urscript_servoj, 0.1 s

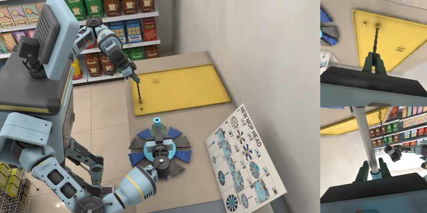R joints 71 46 -64 88 -25 53 -91, 508 -101 196, -1 100 -4, -100 -1 0, 30. L joints 111 64 -93 136 -113 82 -105, 421 258 184, 44 1 -90, -2 100 0, 10. Torso joints 479. Base. Camera 507 -802 1073, 2 69 -73, 100 -8 -5
servoj([1.2432, 0.8004, -1.1216, 1.5350, -0.4351, 0.9307, -1.5807]) # right
rq_move(186) # right
servoj([1.9421, 1.1231, -1.6228, 2.3777, -1.9642, 1.4309, -1.8360]) # left
rq_move(233) # left
set_torso([0.479])
set_base([0.000, 0.000, 0.0000])

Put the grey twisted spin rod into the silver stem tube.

servoj([1.2422, 0.7996, -1.1212, 1.5311, -0.4341, 0.9337, -1.5824]) # right
servoj([2.0225, 1.0733, -1.5992, 2.3531, -1.8694, 1.4713, -1.8347]) # left
rq_move(255) # left
set_base([0.000, 0.000, -0.0002])
